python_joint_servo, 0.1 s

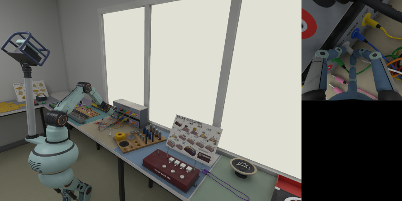R joints -2 49 85 -83 31 -91, 676 -105 57, 50 -49 -71, -79 9 -61, 15, tips 0 -25 147, 9 6 142, -6 8 141. Torso joints 284. Base. Camera -872 -1080 857, 89 33 -31, 35 -94 2
arm.servo_j([-0.030, 0.864, 1.486, -1.450, 0.537, -1.580])
arm.gripper.move(0.015)
arm.move_thumb(0.000, -0.025, 0.147)
arm.move_index(0.009, 0.006, 0.142)
arm.move_middle(-0.006, 0.008, 0.141)
torso.move(0.284)
base.move(0.000, 0.000, 0.000)

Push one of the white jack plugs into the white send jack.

arm.servo_j([-0.023, 0.882, 1.463, -1.468, 0.531, -1.571])
arm.gripper.move(0.016)
arm.move_index(-0.011, -0.004, 0.129)
arm.move_middle(0.011, -0.005, 0.129)
